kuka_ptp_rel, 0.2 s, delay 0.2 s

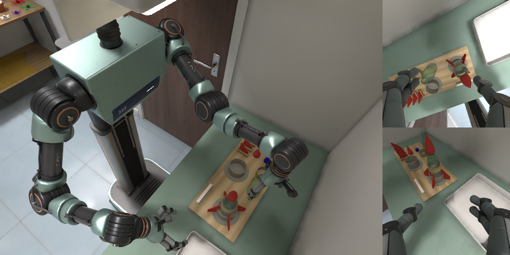R joints -1 32 119 60 -79 55, 481 -215 217, 38 55 -74, 82 -58 -1, 90, tips 0 -54 145, 12 53 147, -12 53 147. L joints 63 -19 46 -9 -110 77, 657 54 295, 0 1 -100, -44 -90 0, 104, tips 0 61 146, 12 -60 147, -12 -60 147. Torso joints 816. Base. Camera 633 -383 1060, -35 51 -79, 79 61 3

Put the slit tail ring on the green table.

R: PTP_REL {A1 0.07, A2 -0.07, A3 -0.08, A4 -0.03, A5 -0.06, A6 -0.04}
R: GRIP(90.4)
L: PTP_REL {A1 0.02, A2 0.01, A3 -0.07, A4 0.02, A5 0.03, A6 0.01}
L: GRIP(104.0)
SET_base({forward -0.2, left 0.4, turn_left 0.01})
